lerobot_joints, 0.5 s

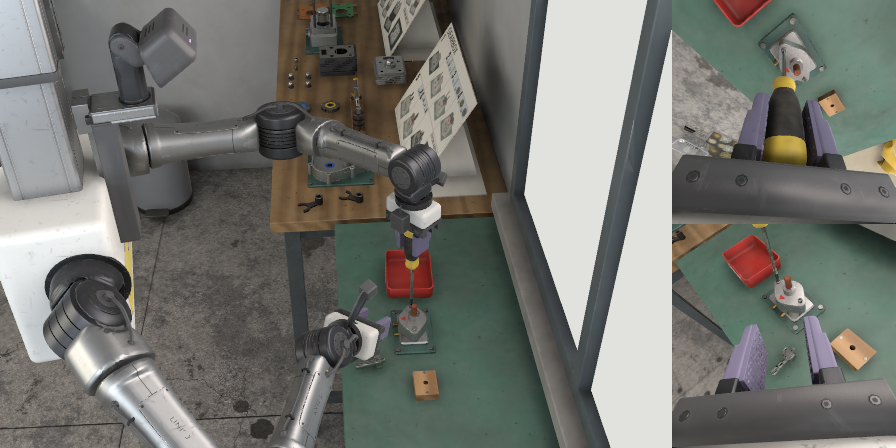R joints 49 55 -66 125 34 -34 -145, 506 -135 155, 64 64 -42, 71 -70 0, 36. L joints 86 8 -80 65 83 -97 -91, 621 3 212, 0 0 -100, 54 -84 0, 29. Torso joints 359. Base. Camera 249 -1225 1280, 14 77 -62, 98 -21 -4
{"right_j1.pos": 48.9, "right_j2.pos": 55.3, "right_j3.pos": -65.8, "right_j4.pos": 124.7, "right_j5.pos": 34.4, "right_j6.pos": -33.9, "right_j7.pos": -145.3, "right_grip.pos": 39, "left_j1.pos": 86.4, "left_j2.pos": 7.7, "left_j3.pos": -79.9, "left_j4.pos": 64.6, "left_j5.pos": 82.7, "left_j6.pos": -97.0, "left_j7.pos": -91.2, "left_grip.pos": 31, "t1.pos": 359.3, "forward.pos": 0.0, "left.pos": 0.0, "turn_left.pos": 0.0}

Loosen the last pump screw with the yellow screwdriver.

{"right_j1.pos": 48.8, "right_j2.pos": 55.3, "right_j3.pos": -65.9, "right_j4.pos": 124.6, "right_j5.pos": 34.2, "right_j6.pos": -33.7, "right_j7.pos": -145.3, "right_grip.pos": 39, "left_j1.pos": 86.3, "left_j2.pos": 7.9, "left_j3.pos": -81.1, "left_j4.pos": 64.6, "left_j5.pos": 83.2, "left_j6.pos": -95.9, "left_j7.pos": -137.7, "left_grip.pos": 0, "t1.pos": 360.7, "forward.pos": 0.0, "left.pos": 0.0, "turn_left.pos": 0.0}
